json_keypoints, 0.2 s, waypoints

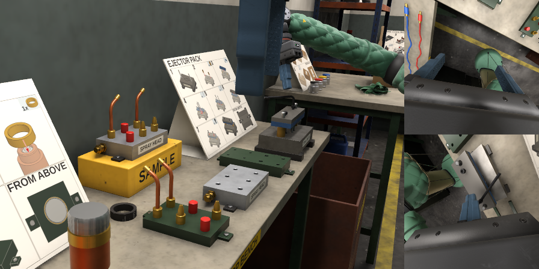R 550 -455 193, -26 33 -91, 79 -46 -40, 0. L 515 451 352, 0 0 -100, 0 -100 0, 110. Camera 465 835 403, 25 -93 -28, -96 -27 4
{"right": {"points": [581.0, -494.5, 301.9, 542.1, -450.0, 197.0, 558.0, -459.2, 189.1]}, "left": {"points": [514.9, 451.1, 471.6, 514.7, 386.3, 351.5, 514.7, 516.3, 351.7]}}

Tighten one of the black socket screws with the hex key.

{"right": {"points": [571.8, -475.0, 308.6, 542.0, -445.4, 195.7, 559.1, -454.4, 190.6]}, "left": {"points": [515.1, 451.2, 471.5, 514.9, 386.5, 351.3, 514.9, 516.5, 351.6]}}
